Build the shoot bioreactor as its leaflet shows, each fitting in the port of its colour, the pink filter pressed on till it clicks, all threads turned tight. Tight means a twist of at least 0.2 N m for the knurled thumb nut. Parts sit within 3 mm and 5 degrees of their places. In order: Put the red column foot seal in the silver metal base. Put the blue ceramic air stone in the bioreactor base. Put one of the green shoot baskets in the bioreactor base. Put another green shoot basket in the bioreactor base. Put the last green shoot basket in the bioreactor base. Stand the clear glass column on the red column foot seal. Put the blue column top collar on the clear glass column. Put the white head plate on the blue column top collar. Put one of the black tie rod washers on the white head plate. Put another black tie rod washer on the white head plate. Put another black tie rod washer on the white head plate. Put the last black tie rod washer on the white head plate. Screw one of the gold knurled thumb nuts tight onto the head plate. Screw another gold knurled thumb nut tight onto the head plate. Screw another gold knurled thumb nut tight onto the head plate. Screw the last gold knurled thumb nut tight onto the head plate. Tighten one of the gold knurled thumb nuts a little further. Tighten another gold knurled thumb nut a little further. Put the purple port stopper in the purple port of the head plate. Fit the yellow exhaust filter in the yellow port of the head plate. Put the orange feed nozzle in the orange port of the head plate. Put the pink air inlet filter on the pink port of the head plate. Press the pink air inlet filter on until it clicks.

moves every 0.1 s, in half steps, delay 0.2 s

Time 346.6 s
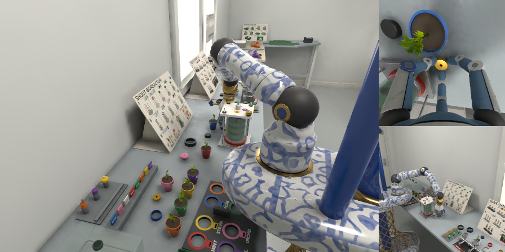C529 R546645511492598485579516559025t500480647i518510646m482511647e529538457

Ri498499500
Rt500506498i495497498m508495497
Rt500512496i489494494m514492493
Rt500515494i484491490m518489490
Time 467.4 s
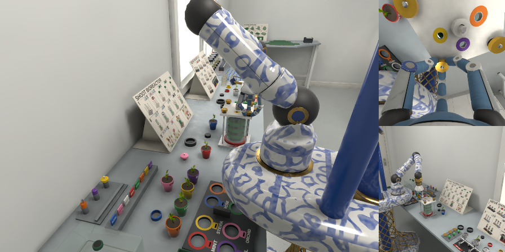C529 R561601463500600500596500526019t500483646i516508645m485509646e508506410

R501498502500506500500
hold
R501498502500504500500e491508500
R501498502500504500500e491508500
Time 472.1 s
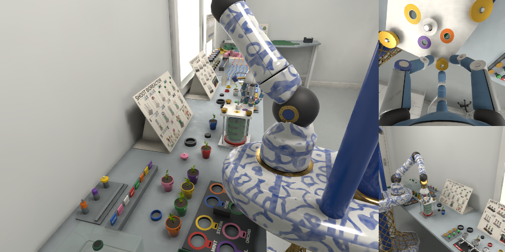C529 R569601488500600499533501594037t500474646i523513647m477513647e526502429

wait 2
Rt500502501i497499500m502498500
Rt500504501i496497500m504497500
Rt500504500i496497500m504497500
Rt500506500i496497500m505498500
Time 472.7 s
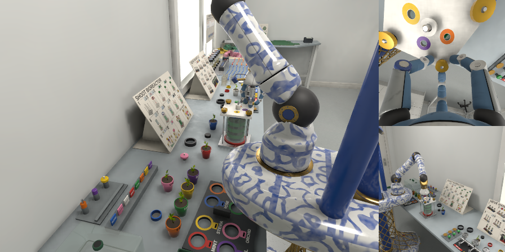C529 R569601488500600499533501594035t500474647i522513647m478512647e526502430

Rt500506500i495498500m505498500
Rt500505500i495498500m505498500
Rt500501499i498499499m502499499
Rt500512494i485491491m515491491
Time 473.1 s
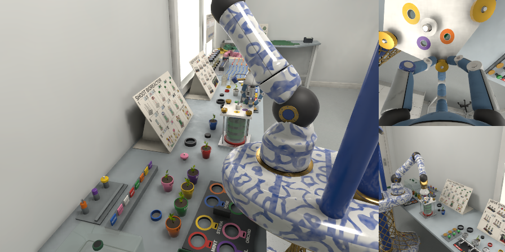C529 R569601487500600499533501594024t500481647i517510647m482510648e526502429

Rt500522488i473484481m528484481
Rt500529482i466481472m535480472
R500498500500502500500t500527483i466482474
R501498502500508500500
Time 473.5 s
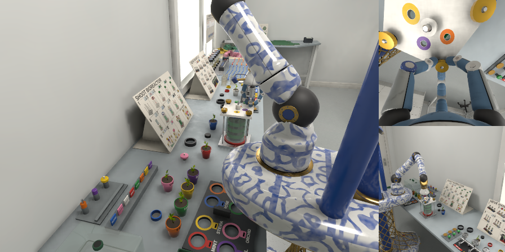C529 R569601487500600499533501594020t500483646i516508646m483509646e526502430

R503498501500512500500
R503498501501516502500i467484475
R501498502501516502500
R501498502500518500500
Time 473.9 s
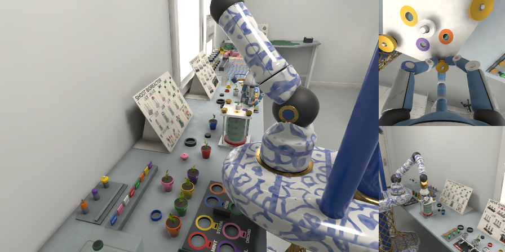C529 R569601487500600499541501591019t500483645i516506645m484509646e526502430

R500498500500518500500i465486474
R500498500500516500500
R501498502500516500500
R501498502500518500500t500525485i464488474m532478473e488510502
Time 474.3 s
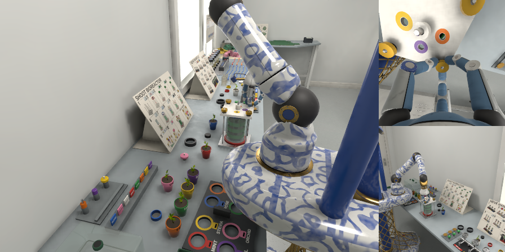C529 R569601487499600500550501587019t500484645i517506645m485511646e525503430

R501498502500518500500
R501498502500516500500
R501498502500516500500i463489474
R500498500500518500500
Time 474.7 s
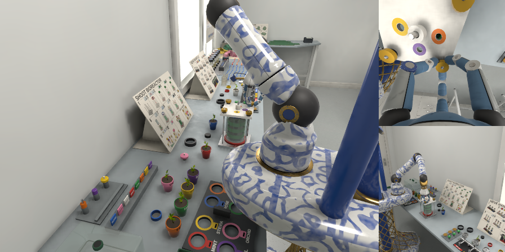C529 R569601487500600499561501579019t500484645i517505645m485510646e523505430

R501498502500518500500
R501498502500514500500
R500498500500508500500i463490474m532477473
R500498500500506500500
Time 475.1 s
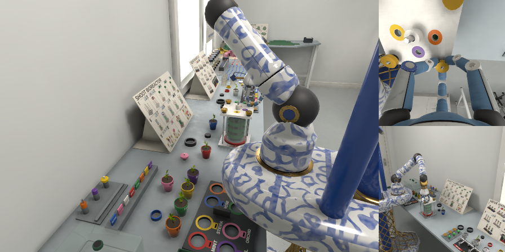C529 R569601487500600499569501572019t500484645i517506645m484510646e522506431

R501498502500506500500
R502498499500506500500
R502498499500506500500
R502498499500506500500i463490474
